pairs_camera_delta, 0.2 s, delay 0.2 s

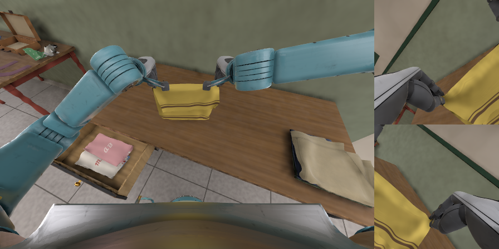R 116 -157 463, 0 26 97, 0 -97 26, 0, tips 15 41 124, 22 50 125, 5 42 123. L -122 -155 462, 0 26 97, 1 97 -26, 0, tips 16 -37 124, 21 -48 125, 5 -44 122. Base. Head 0 55. Camera 1399, 0 -57 -82

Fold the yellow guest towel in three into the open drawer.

R: position x=+0 y=+0 z=+0 rotation rx=+0.0 ry=+0.1 rz=+0.0 grip=+1 thumb thumb_x=+6 thumb_y=+35 thumb_z=-20 index index_x=-4 index_y=-25 index_z=-14 middle middle_x=+0 middle_y=-7 middle_z=-4 | L: position x=+0 y=+0 z=+0 rotation rx=+0.0 ry=+0.1 rz=+0.0 thumb thumb_x=+5 thumb_y=-37 thumb_z=-19 index index_x=-4 index_y=+26 index_z=-15 middle middle_x=+0 middle_y=+7 middle_z=-4 | base forward=-74 left=+95 turn_left=-5.3
